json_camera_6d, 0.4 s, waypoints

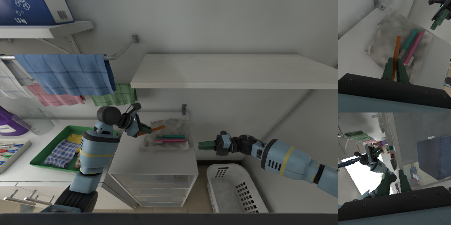R 157 165 554, -99 8 13, 15 73 67, 22. L -103 90 576, 62 38 69, 36 64 -68, 11. Base. Head 0 43. Camera 1398, 0 -73 -68
{"right": {"position": [0.157, 0.165, 0.554], "rotation": [0.046, -0.682, 0.730, 0.145, 0.728, 0.670], "gripper": 0.022}, "left": {"position": [-0.103, 0.090, 0.576], "rotation": [0.699, -0.670, -0.251, 0.365, 0.635, -0.681], "gripper": 0.011}, "base": [0.000, 0.000, 0.000], "head": [0.001, 0.749]}

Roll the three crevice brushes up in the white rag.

{"right": {"position": [0.157, 0.165, 0.555], "rotation": [0.046, -0.682, 0.730, 0.145, 0.728, 0.670], "gripper": 0.022}, "left": {"position": [-0.046, 0.084, 0.591], "rotation": [0.735, -0.572, -0.365, 0.167, 0.674, -0.719], "gripper": 0.000}, "base": [0.000, 0.000, 0.000], "head": [-0.002, 0.748]}
